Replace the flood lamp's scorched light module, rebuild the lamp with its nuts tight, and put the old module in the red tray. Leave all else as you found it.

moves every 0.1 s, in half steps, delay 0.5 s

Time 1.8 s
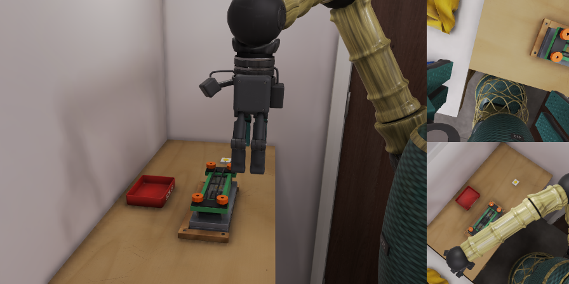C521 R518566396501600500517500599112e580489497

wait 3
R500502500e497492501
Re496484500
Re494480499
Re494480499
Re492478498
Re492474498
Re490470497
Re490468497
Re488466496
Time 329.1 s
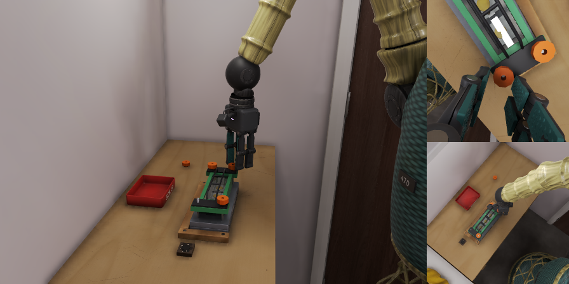C521 R521600480500600499442501581032e581439492

R496500500500468500491e498514529
R508498498500534500500
R518498496500590500500
R519498494500616500497
R521498491500622500500
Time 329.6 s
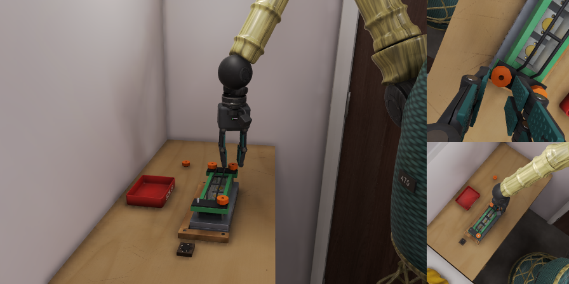C521 R516600482500600500402500478032e578448523

R518498487498620499500
R517498486498620499500
R514498483498620499500
R511498479499620497500
R505498478499620497500
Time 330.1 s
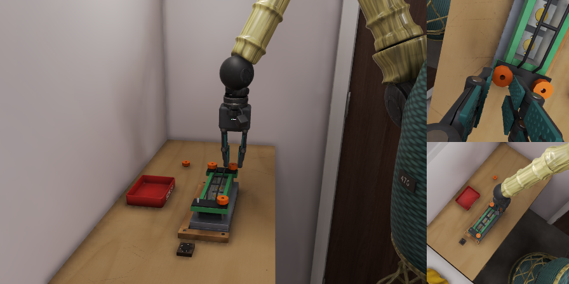C521 R519601482500600500406500534024e580441503

R501498478499612497500
R500498484500578500500
R501500489500540500500
R501498494498514499500
hold
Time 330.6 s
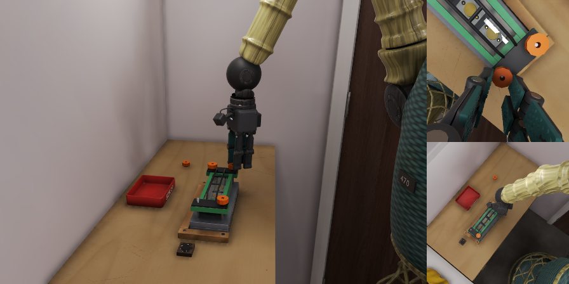C521 R522601478500600499491501600024e580437476

hold
R503498504500448500508
R504498514500398500500
R501498519500380500500
R495500522500380500500
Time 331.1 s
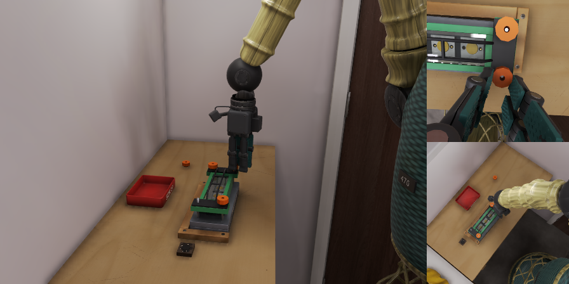C521 R522601475500600500540501592024e580438466

R489498517500380500500
R486498513502380501500
R484500512502380501500
R482500508500382500500
R479500505500382500500
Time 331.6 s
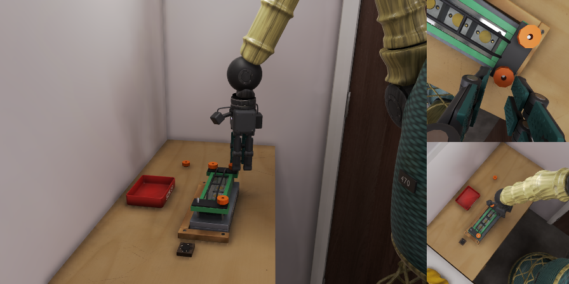C521 R522600479500600499473501596032e581438486

R480500503501390503500
R487500500502422501500
R495500497500468500491
R506500497500534500500
R517500498500590500500
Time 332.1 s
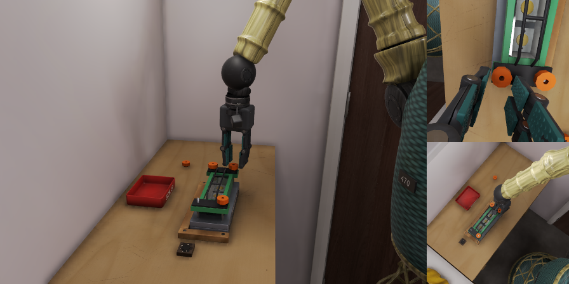C521 R518600482501600499401501517032e580445515

R521498495500616500497
R521498491500622500500
R520498488498620499500
R517498484498622499500
R514498483501618498500
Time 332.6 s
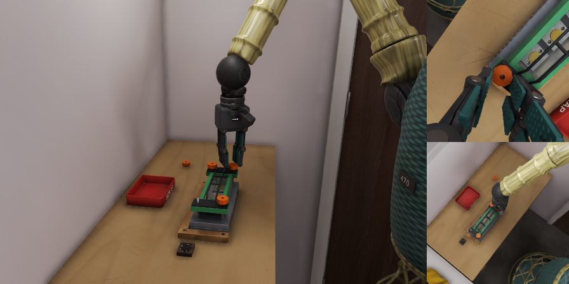C521 R517601482500600499400500491025e579445516

R511498479501618498500
R508498477499620497500
R503498477498614499500
R500498484498578499500
R500498491500532500508
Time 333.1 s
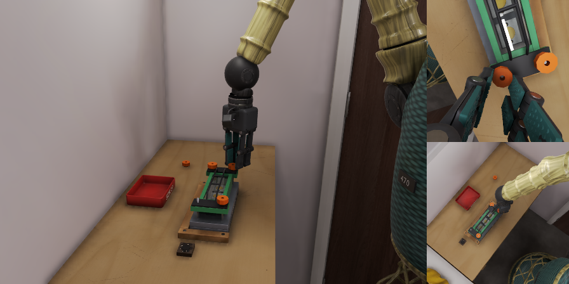C521 R521601480500600499439501580024e581439493

R501498503500466500500
R502498513500410500500
R500500521500384500500
R495500522500380500500
R489500517500380500500
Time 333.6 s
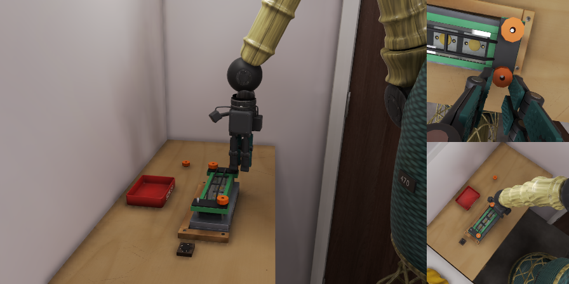C521 R522601476500600500533501594024e580437468

R486500513502382501500
R484500512502382501500
R482498508502380501500
R479500505502382501500
R479500500502390501500
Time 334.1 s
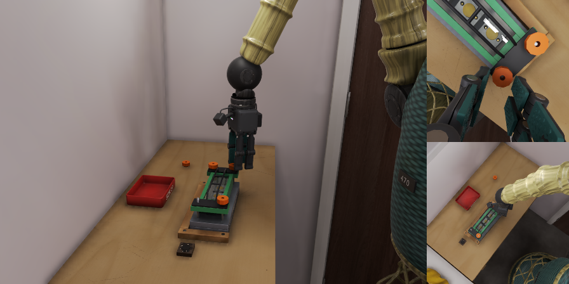C521 R522600479500600499461501592032e581438486

R487500500500422500500
R494500499500468500490
R507500499500534500500
R518498496500590500500
R520498493500618500500
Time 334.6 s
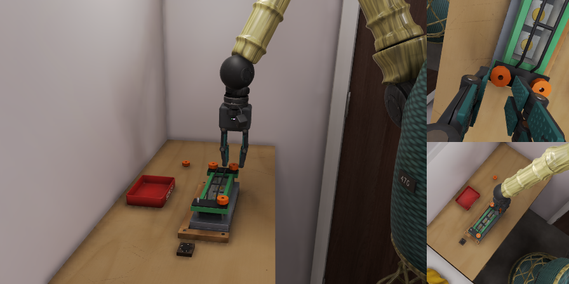C521 R518600482500600500400500506032e580445515

R521498491500622500500
R520498488500622500500
R517498484498622499500
R514498483498620499500
R511498479498618499500
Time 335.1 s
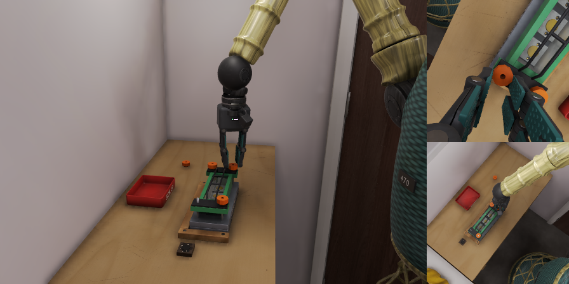C521 R518601482500600499401500513025e580443511

R507498479499618497500
R502498479499612497500
R501498482500580500500
R500498491500532500508
R501498503500466500500
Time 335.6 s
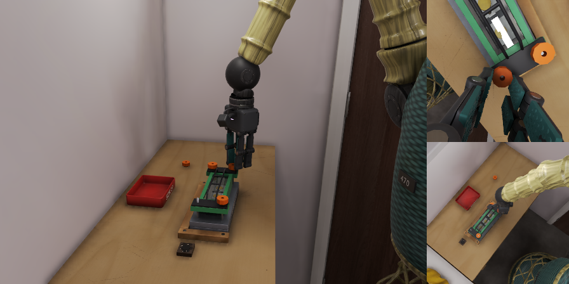C521 R522601479499600499469501595024e581437482

R502498513500410500500
R500500521500384500500
R495500522500380500500
R489500517500380500500
R486498513502382501500
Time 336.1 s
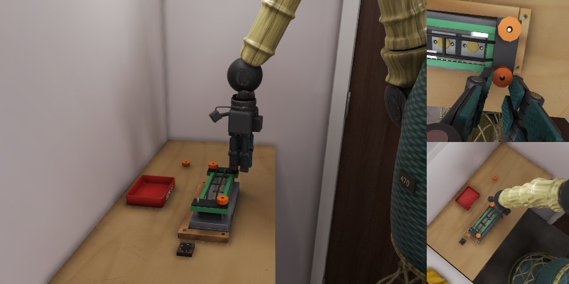C521 R522601476500600500536500593024e580438467

R483498511502382501500
R482500508502382501500
R481500506500382500500
R481500501502390501500
R487500500502422501500
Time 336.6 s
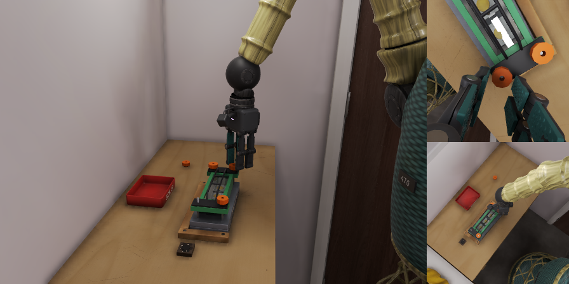C521 R521601480500600499442501581032e581439493

R495500497500468500491
R506500497500534500500
R515500497500590500500
R521500495500616500497
R520500493500622500500
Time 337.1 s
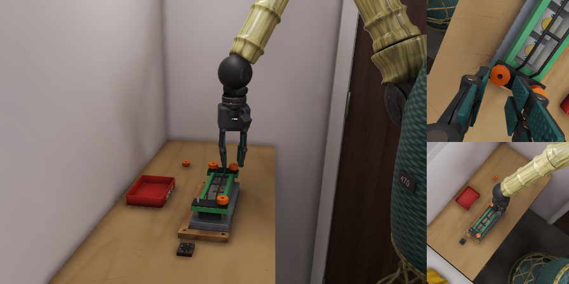C521 R516600482500600500402500478032e579449524

R520498488498622499500
R517498484499620497500
R514498483499620497500
R511498479501620498500
R508500477501620498500
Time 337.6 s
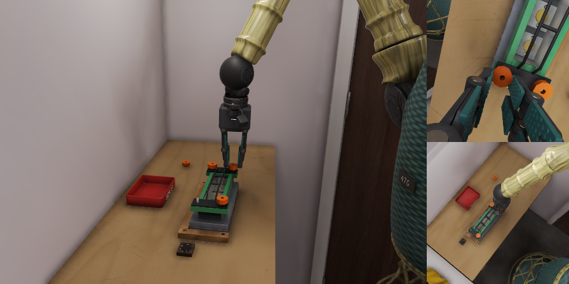C521 R519601482500600499406500535024e580441505

R502500479498610499500
R501500485498568499500
hold
R502500496500504500500
hold
